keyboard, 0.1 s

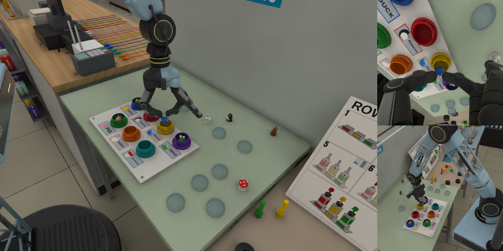R -72 476 607, 4 99 -14, 98 -1 21, 10, tips 0 -20 158, 30 109 169, 0 14 161, -30 116 165. Base. Camera 548, 2 65 76, 100 -2 0

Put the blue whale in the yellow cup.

> f8 x10
